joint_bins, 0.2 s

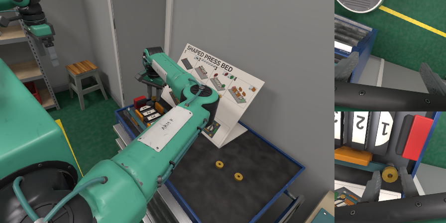R joints 87 -6 -91 62 -92 88 -125, 622 152 56, -1 0 -100, -23 97 0, 34. L joints 27 106 6 137 125 -100 48, 297 380 275, 0 0 -100, 0 100 0, 110. Torso joints 698. Base. Camera 108 -388 593, 58 50 -64, 69 -73 5

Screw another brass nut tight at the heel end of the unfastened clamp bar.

129 128 127 127 129 128 87 49 128 128 128 128 128 128 128 255 128 128 128 128
